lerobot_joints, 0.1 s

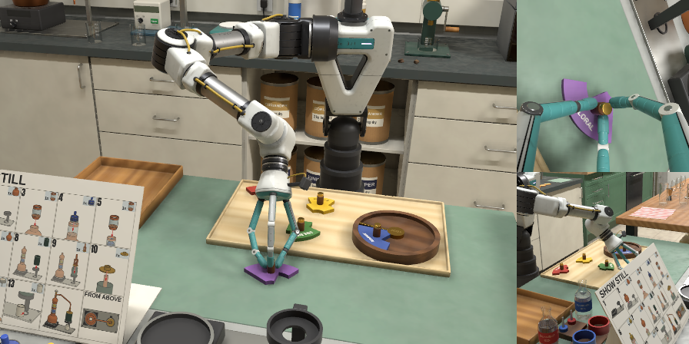R joints 105 49 -112 102 -130 53 -47, 717 -209 793, 66 0 -75, 37 -87 33, 17, tips 0 -15 199, 14 8 199, -12 7 200. Torso joints 249. Camera 1766 -174 1516, -90 -5 -43, -6 100 1
{"j1.pos": 105.2, "j2.pos": 48.9, "j3.pos": -112.4, "j4.pos": 102.0, "j5.pos": -129.9, "j6.pos": 52.6, "j7.pos": -47.5, "grip.pos": 10, "thumb_x.pos": 0.0, "thumb_y.pos": -15.3, "thumb_z.pos": 199.0, "index_x.pos": 13.8, "index_y.pos": 8.0, "index_z.pos": 199.3, "middle_x.pos": -11.8, "middle_y.pos": 7.3, "middle_z.pos": 199.5, "t1.pos": 249.0}

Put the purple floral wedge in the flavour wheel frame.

{"j1.pos": 106.8, "j2.pos": 49.0, "j3.pos": -113.2, "j4.pos": 102.5, "j5.pos": -128.8, "j6.pos": 52.7, "j7.pos": -47.6, "grip.pos": 1, "thumb_x.pos": 0.0, "thumb_y.pos": -11.4, "thumb_z.pos": 198.5, "index_x.pos": 9.4, "index_y.pos": 5.4, "index_z.pos": 197.7, "middle_x.pos": -6.4, "middle_y.pos": 3.4, "middle_z.pos": 198.1, "t1.pos": 249.2}
